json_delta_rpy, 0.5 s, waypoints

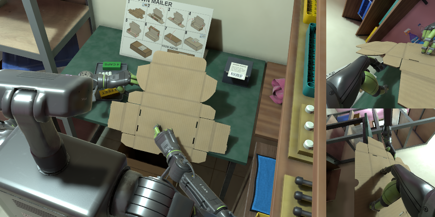R 468 -118 853, 76 4 -65, 31 86 41, 96, tips 15 -9 123, 23 105 125, 7 106 126, -10 40 66, -22 39 60. L 621 70 910, 30 -66 -69, -29 62 -73, 50, tips 15 -14 124, 24 -79 125, 6 -79 125, -10 -40 66, -21 -39 60. Base. Camera -257 -344 1889, 63 22 -75, 35 -94 2

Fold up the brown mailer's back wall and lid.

{"right": {"position": {"x": 2.8, "y": 0.2, "z": -2.6}, "rotation": {"roll": -3.9, "pitch": 0.0, "yaw": -3.6}, "thumb": {"thumb_x": -0.5, "thumb_y": 1.6, "thumb_z": 0.3}, "index": {"index_x": 0.0, "index_y": 1.4, "index_z": -0.2}, "middle": {"middle_x": -1.0, "middle_y": 0.0, "middle_z": 0.0}, "ring": {"ring_x": -0.1, "ring_y": -0.5, "ring_z": 0.2}, "little": {"little_x": 0.1, "little_y": 0.0, "little_z": 0.3}}, "left": {"position": {"x": 3.8, "y": -48.9, "z": -11.6}, "rotation": {"roll": 2.1, "pitch": 0.9, "yaw": -8.6}, "thumb": {"thumb_x": 0.1, "thumb_y": 0.1, "thumb_z": 0.0}, "index": {"index_x": 0.0, "index_y": -0.2, "index_z": 0.0}, "middle": {"middle_x": -0.4, "middle_y": -0.1, "middle_z": 0.1}, "ring": {"ring_x": 0.0, "ring_y": 0.4, "ring_z": -0.2}, "little": {"little_x": 0.6, "little_y": 0.5, "little_z": 0.1}}, "base": {"forward": -0.1, "left": -0.2, "turn_left": 0.0}}
